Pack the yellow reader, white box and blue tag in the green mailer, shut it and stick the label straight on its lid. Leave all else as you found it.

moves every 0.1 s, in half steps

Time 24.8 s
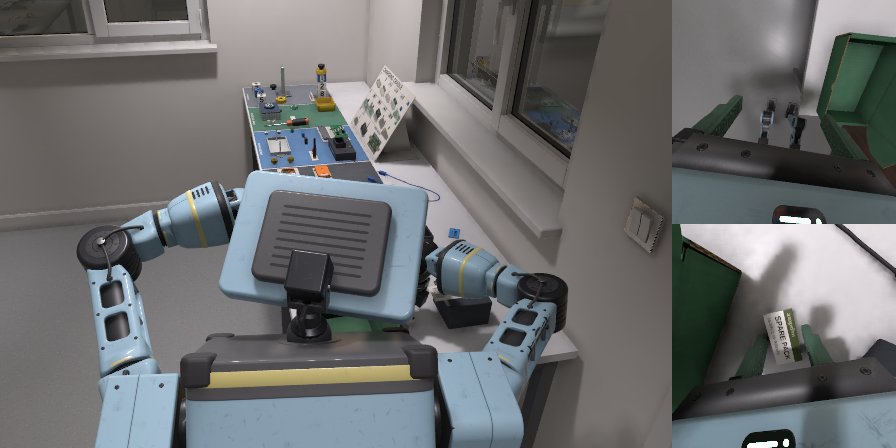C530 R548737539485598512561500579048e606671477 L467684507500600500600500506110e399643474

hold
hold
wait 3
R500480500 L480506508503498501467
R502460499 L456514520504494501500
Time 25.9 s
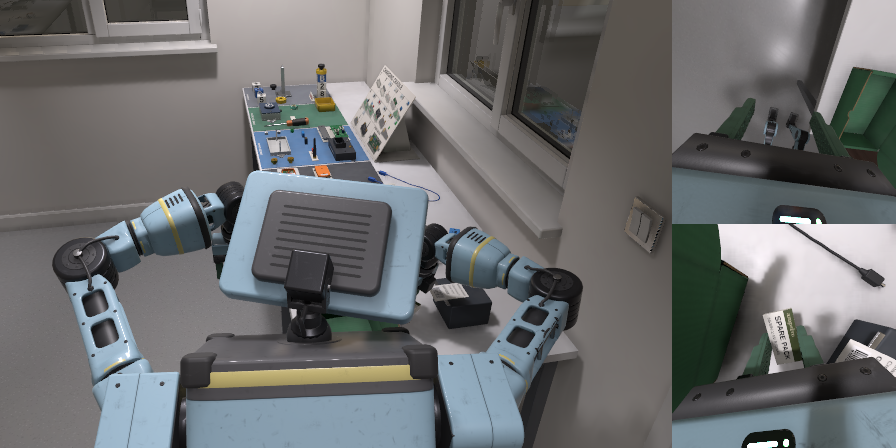C530 R551722538484597517569499572035e611665472 L448690516498600506599501515077e387648469

R533410477511538509500e544472453 L393532552511486503500
R526406475511540509500e535470458 L395532552511486503500
R515404474511538507500e525468465 L399532546509486503500
R508402472510538505500e516466472 L407528539509488503500
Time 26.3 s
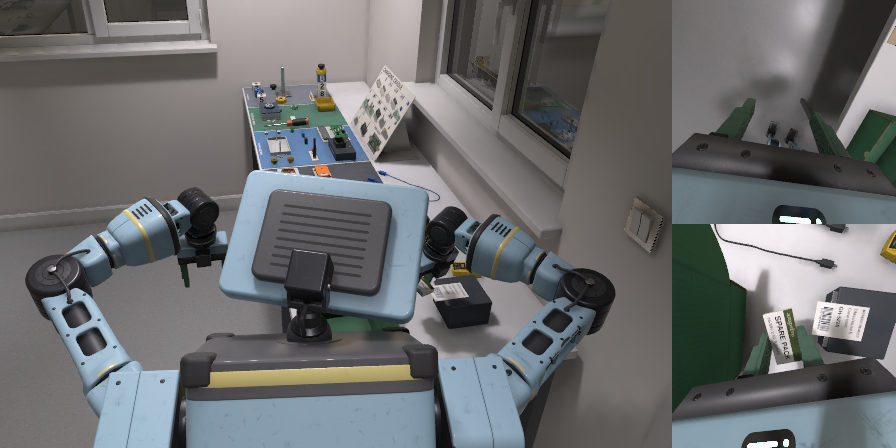C530 R556702533485594530587498549035e619658463 L425697526495599513597501525077e376653463

R508412472509536503500e510468478 L428522531507490502500
R509422476509532501500e509472481 L450514520505494503500
R511440482507526502500e504478486 L474508510504496501500
R509458489505518503500
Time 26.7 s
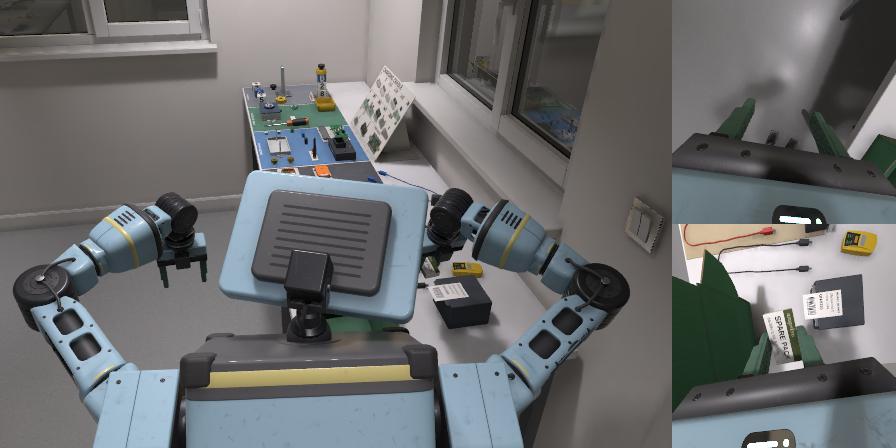C530 R558685528491591540596497527035e621652458 L413701531493598516595501530077e372656460

R505478494503510501500
hold
R500500500
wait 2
B500501499
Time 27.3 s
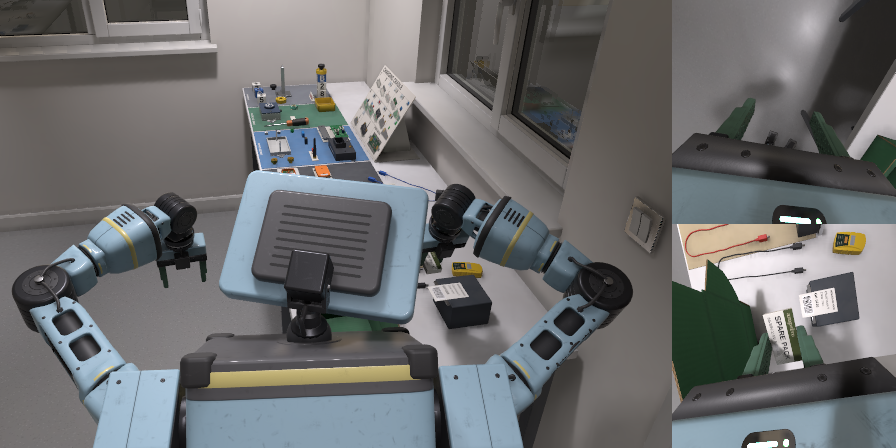C530 R559682527493591541597498523035e621651458 L413701531494598517595501531077e372656460

B500502498
B500503496
B501505494
B501507492
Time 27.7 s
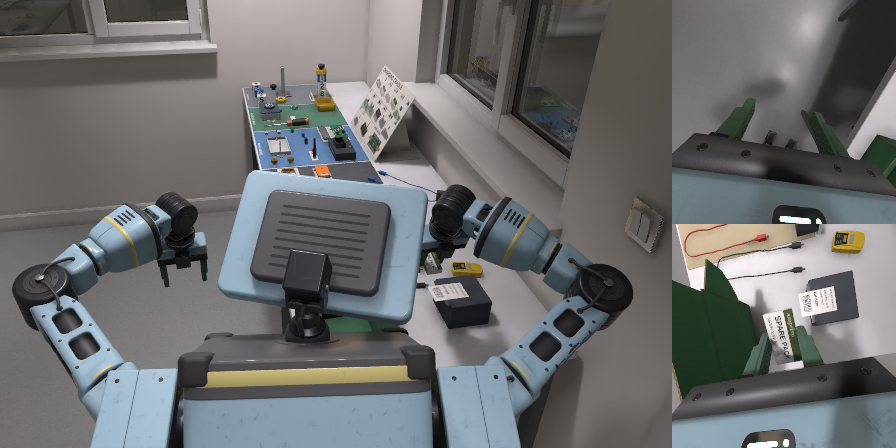C530 R559682526493591541598498522035e621651456 L413700532494598517596501529077e372656461

B501508491
B501509490
B501510488
B501512486
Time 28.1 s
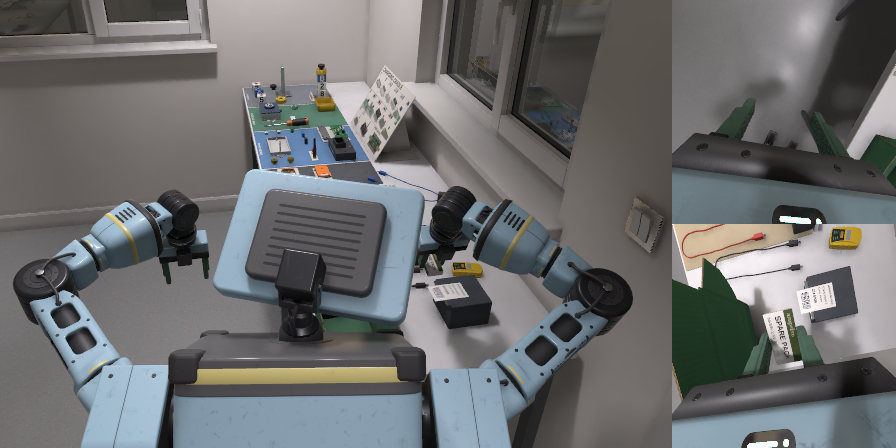C530 R560682524494591541598498519035e619651453 L414701535494598517596501527077e370656465

B501513485
B501515483
B502516481
B502517480
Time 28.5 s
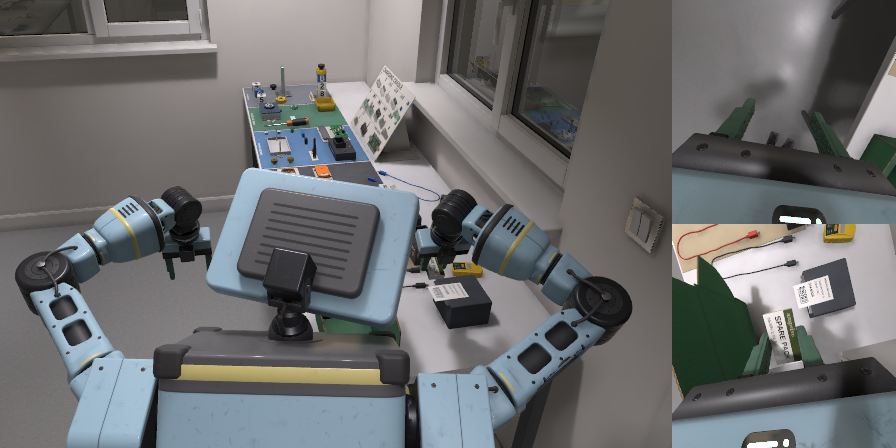C530 R561682521496591542599498513035e616651446 L415700539495598517598501522077e368656472

B502518479
B502520477
B503521475
B503522474
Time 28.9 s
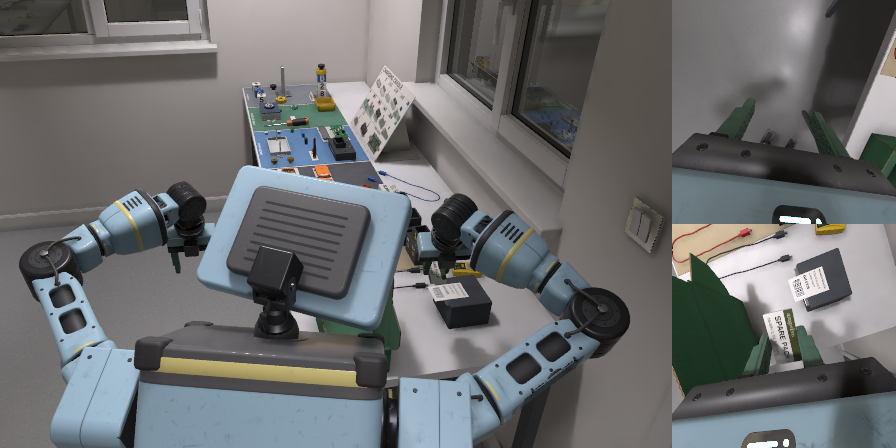C530 R561682517499591542600498507035e612651439 L418700545496598518599501515077e366656481

B503523473
B502525471
B503526470
B503527469
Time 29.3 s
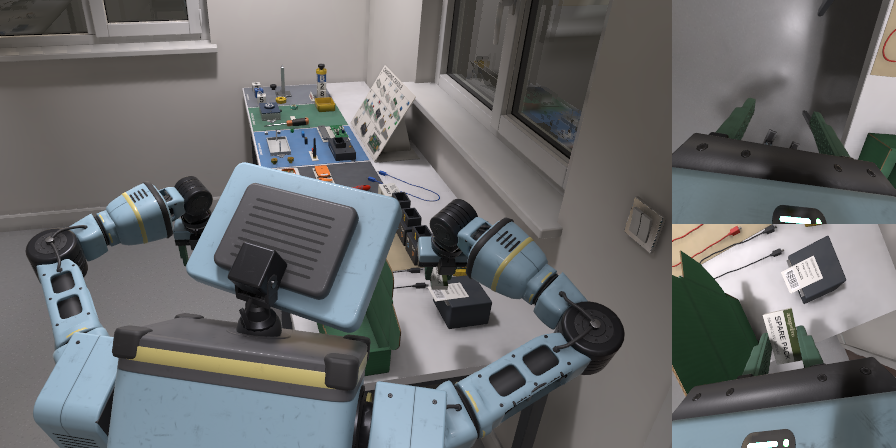C530 R562682511503591542600498498035e605651429 L421700551498598518600501506077e364656493

B503528468
B503529467
B504530465
B504530464
